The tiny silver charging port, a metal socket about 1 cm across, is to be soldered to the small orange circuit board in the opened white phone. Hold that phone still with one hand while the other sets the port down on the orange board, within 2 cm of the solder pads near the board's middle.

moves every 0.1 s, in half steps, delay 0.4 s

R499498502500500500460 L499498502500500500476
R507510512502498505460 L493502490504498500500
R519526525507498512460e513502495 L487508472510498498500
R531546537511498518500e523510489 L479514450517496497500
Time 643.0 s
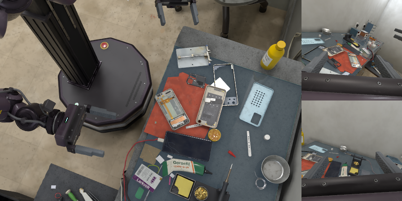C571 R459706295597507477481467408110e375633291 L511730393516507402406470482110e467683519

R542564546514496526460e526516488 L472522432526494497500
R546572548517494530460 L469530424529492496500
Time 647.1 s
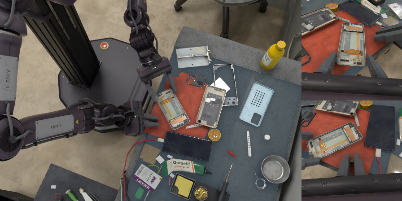C571 R490768319572569504505500400007e405660286 L497768343534560428410500457070e477707468

R498482504
R500472500
R499470502
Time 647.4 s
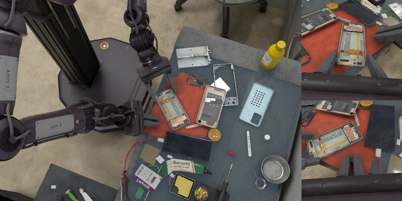C571 R490768319572569504505500400007e405660286 L497768343534560428410500457069e477707468

R499478502
hold
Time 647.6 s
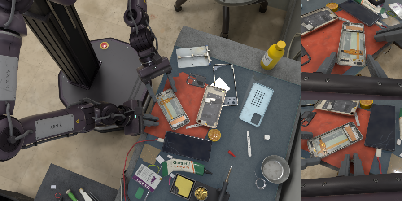C571 R489767320572570504505500400007e405659286 L497768343534560428410500457069e477707468

hold
hold
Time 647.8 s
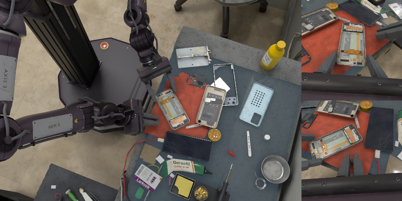C571 R490765320572570504505500400007e403657285 L497768343534560428410500457069e477707468

hold
hold
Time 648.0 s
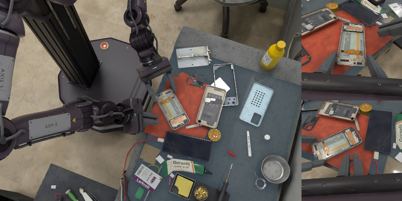C571 R489762320572570504505500400007e402656285 L497768343534560428410500457069e477707468

R509496519500490500500 L499500502500500500507
R519494540500480500500
R529492556500472500500
R532494568500466500500
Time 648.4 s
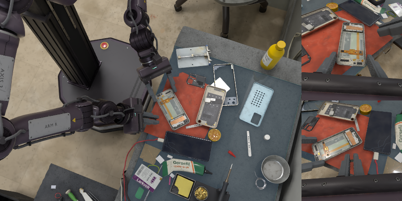C571 R490762319572570504505500400007e402656285 L497768343534561428410500457070e477707468

R534502569500466500500
R530512563500468500500e549516503
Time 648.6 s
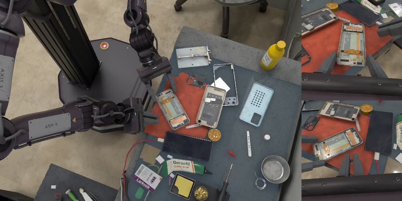C571 R490762321572570506508500400007e402656285 L497768343534560428410500457070e477707468

R520520542500478500500
R510524522
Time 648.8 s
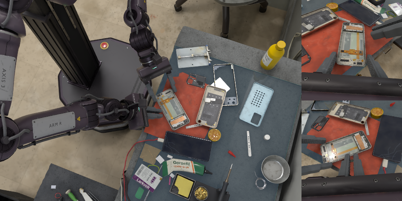C571 R493761327571570513518500402007e405657285 L497768343535560428410500457070e477707468

R500520509500498500500
R498512504500500500505
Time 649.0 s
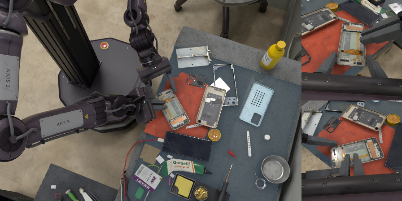C571 R497762334568569522531500405007e409659285 L497768343534560428410500457069e477707468

R499504502500500500500
hold
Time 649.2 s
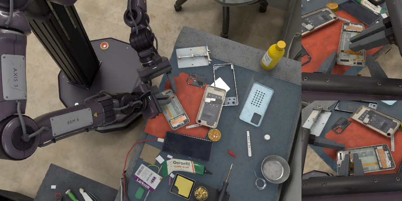C571 R500764339566569529540500408007e414660286 L497768343534560428410500457069e477707468

R499500502
hold
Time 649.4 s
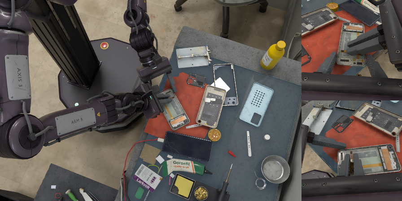C571 R500766340566569529541500409007e415662287 L497768343534560428410500457069e477707468

hold
hold
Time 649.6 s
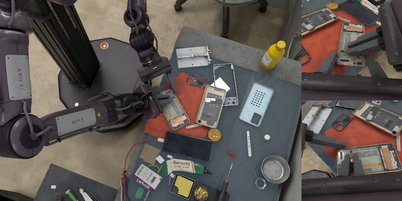C571 R500767340566569529540500409007e415663287 L497768343534560428410500457069e477707468

hold
R499496502
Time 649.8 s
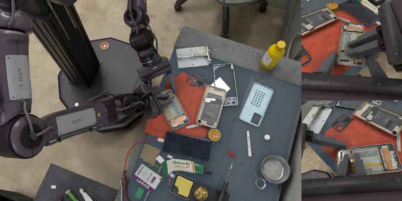C571 R500767340566569529541500409012e416663287 L497768343534560428410500457069e477707468

R499494502 L499500502500500500518
R499484502
R494476499
R485464495
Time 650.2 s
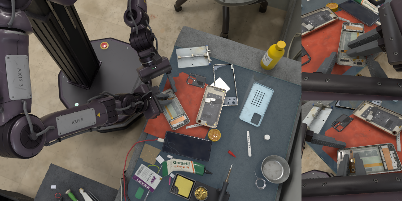C571 R500767340566569530541500409012e415663287 L497768343534560428410500457069e477707468

R477454492500500500540
R467450487500500500540
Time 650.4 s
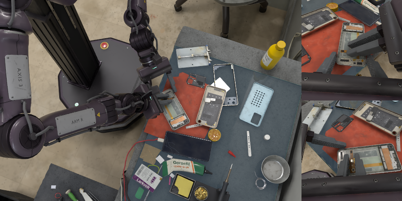C571 R500766340566569530541501409012e415662287 L497768343535560428410500457069e477707468

R457448482500500500540
R453450482500500500540
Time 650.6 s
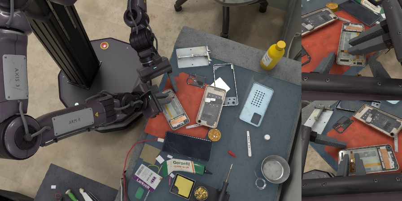C571 R499763340566569530541500409012e414661286 L497768343535560428410500457085e477707468

R453456482500500500540 L498498504
R461464484500500500540 L497482505
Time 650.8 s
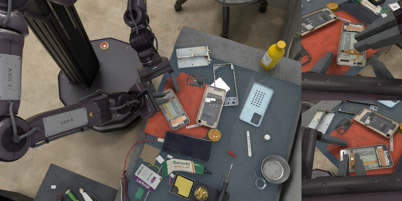C571 R496758338566569529540500409012e410657285 L497768343535560428410500457087e477707468

R468472487500500500532 L495460511
R478482494 L491442524
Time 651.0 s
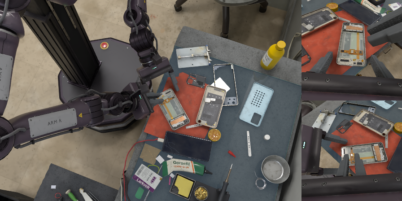C571 R491752336566570529540500408016e403652284 L497768343535560428410500457087e477707468

R487490499 L482436538500500500512
L476440546
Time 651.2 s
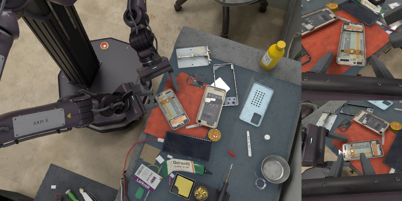C571 R486748334566570529540500408045e396647284 L497767343535561428410500457087e477707468

R497498501 L475446548
L482462538
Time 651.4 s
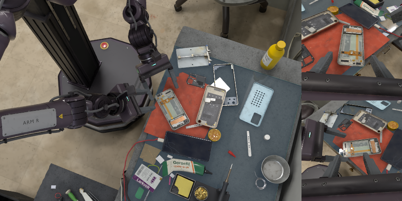C571 R483745332566570529540500408052e392644285 L496762345535561428410500457087e478707470

L488478525
L494490513
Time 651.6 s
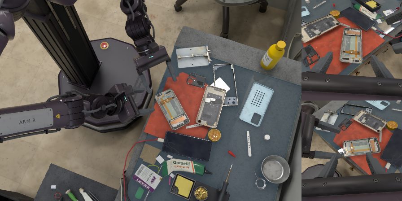C571 R482745332566570529540500408070e390643285 L494755349534561428410500457087e479705476

hold
L499498502
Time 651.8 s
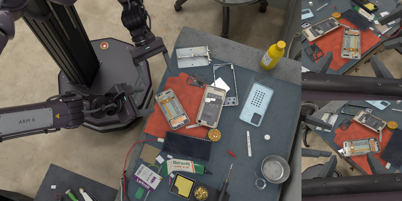C571 R482744332566570529540500408070e390643285 L492750354534561428410500457091e479704481

hold
hold
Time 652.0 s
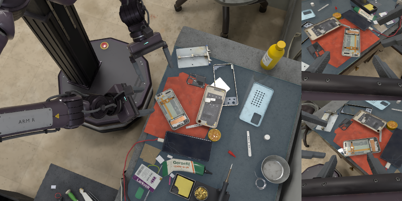C571 R482745332566570529540501408070e390643285 L491748356534561428410500457099e479703484

hold
hold
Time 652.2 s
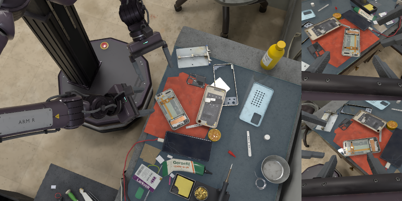C571 R482745332566570529540501408070e390643285 L491748356534561428410500457099e479703484

hold
L498500504
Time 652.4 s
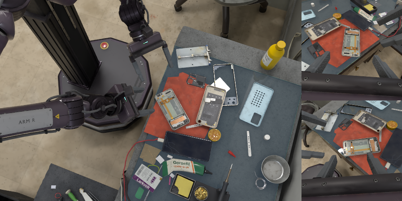C571 R482745332566570529540501408070e390643285 L491748356534561428410500457099e479703484

hold
hold
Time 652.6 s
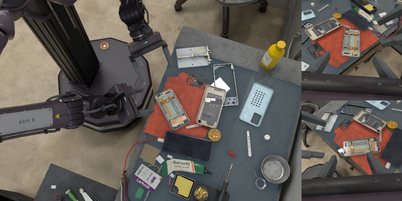C571 R482745332566570529540501408070e390643285 L491748356534561428410500457099e479703484

hold
hold
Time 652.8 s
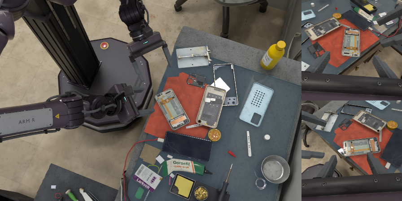C571 R482745332566570529540501408070e390643285 L491748356534561428410500457099e479703484

done
